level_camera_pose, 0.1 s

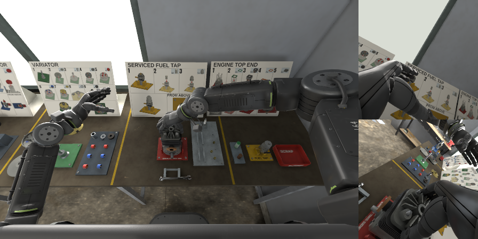R -32 508 321, -1 100 4, -100 -1 0, 71, tips 13 -1 104, 17 82 105, 3 83 105, -10 83 102, -24 77 91. L -255 377 376, 90 22 38, 35 17 -92, 81, tips 13 10 103, 18 -89 104, 3 -89 105, -11 -90 102, -24 -88 86. Base. Head 0 53. Camera 676, 0 80 60, 100 0 0
R492627330499600504400499500071t500500500i500500500m500500500r500500500l500500500 L436594344590522538535517408081t500500500i500500500m500500500r500500500l500500500 B500500500 E500500

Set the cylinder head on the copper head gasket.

R492627330499600504400499500081t500492499i500504500m500507500r500506500l500508496
